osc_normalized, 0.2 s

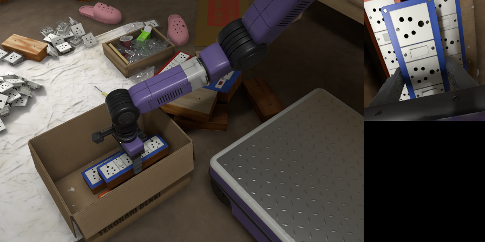R 554 416 110, 5 0 -100, 100 0 5, 69. Camera -4 648 1006, 51 -39 -77, -60 -80 1

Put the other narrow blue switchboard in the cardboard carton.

[-0.001, -0.002, -0.104, 0.000, 0.000, 0.000, -0.10]
